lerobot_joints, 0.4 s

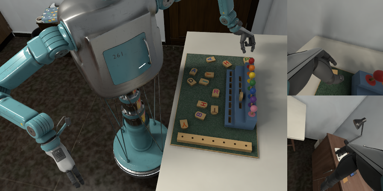R joints -31 69 19 126 48 -56 34, 367 -406 237, 0 0 -100, 100 0 0, 96, tips 15 -12 123, 21 106 124, 4 106 125. L joints -4 93 -80 78 -77 -33 -91, 207 681 109, 61 -31 -73, -17 -95 26, 24, tips 15 -19 125, 15 -74 125, 6 -43 74. Torso joints 465. Camera 861 -284 1086, -58 25 -77, 52 84 -12
{"right_j1.pos": -30.5, "right_j2.pos": 69.4, "right_j3.pos": 19.3, "right_j4.pos": 126.4, "right_j5.pos": 47.9, "right_j6.pos": -56.5, "right_j7.pos": 33.6, "right_grip.pos": 100, "right_thumb_x.pos": 15.0, "right_thumb_y.pos": -12.0, "right_thumb_z.pos": 123.1, "right_index_x.pos": 21.2, "right_index_y.pos": 105.6, "right_index_z.pos": 124.3, "right_middle_x.pos": 4.0, "right_middle_y.pos": 106.3, "right_middle_z.pos": 125.3, "left_j1.pos": -3.7, "left_j2.pos": 92.6, "left_j3.pos": -79.5, "left_j4.pos": 77.9, "left_j5.pos": -76.9, "left_j6.pos": -32.6, "left_j7.pos": -90.7, "left_grip.pos": 25, "left_thumb_x.pos": 15.3, "left_thumb_y.pos": -19.3, "left_thumb_z.pos": 124.5, "left_index_x.pos": 15.0, "left_index_y.pos": -74.1, "left_index_z.pos": 125.0, "left_middle_x.pos": 6.3, "left_middle_y.pos": -43.5, "left_middle_z.pos": 73.8, "t1.pos": 465.2}

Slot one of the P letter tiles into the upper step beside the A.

{"right_j1.pos": -30.5, "right_j2.pos": 69.4, "right_j3.pos": 19.3, "right_j4.pos": 126.4, "right_j5.pos": 47.9, "right_j6.pos": -56.5, "right_j7.pos": 33.6, "right_grip.pos": 100, "right_thumb_x.pos": 15.0, "right_thumb_y.pos": -12.0, "right_thumb_z.pos": 123.1, "right_index_x.pos": 21.2, "right_index_y.pos": 105.6, "right_index_z.pos": 124.3, "right_middle_x.pos": 4.0, "right_middle_y.pos": 106.3, "right_middle_z.pos": 125.3, "left_j1.pos": -3.9, "left_j2.pos": 79.0, "left_j3.pos": -79.9, "left_j4.pos": 58.6, "left_j5.pos": -81.2, "left_j6.pos": -37.3, "left_j7.pos": -105.9, "left_grip.pos": 25, "left_thumb_x.pos": 15.4, "left_thumb_y.pos": -18.7, "left_thumb_z.pos": 124.6, "left_index_x.pos": 14.8, "left_index_y.pos": -73.9, "left_index_z.pos": 125.0, "left_middle_x.pos": 6.3, "left_middle_y.pos": -43.5, "left_middle_z.pos": 74.0, "t1.pos": 465.2}
